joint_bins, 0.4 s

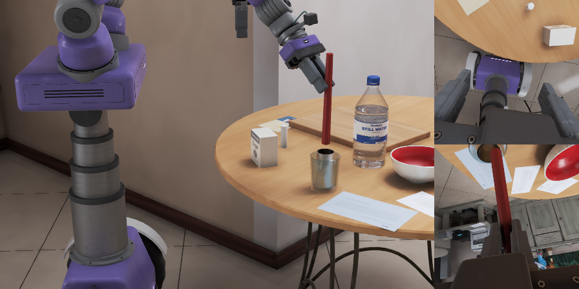R joints 0 43 -7 95 -94 38 -63, 609 -326 964, 49 -49 -72, 73 69 3, 16. L joints -35 35 -9 99 -15 56 36, 429 -3 1036, 0 0 -100, 0 -100 0, 94. Torso joints 249. Camera 357 -1879 1388, 0 94 -34, 100 -1 -2

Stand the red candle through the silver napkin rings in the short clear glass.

128 127 124 133 113 127 135 0 128 128 128 128 128 128 128 255 128
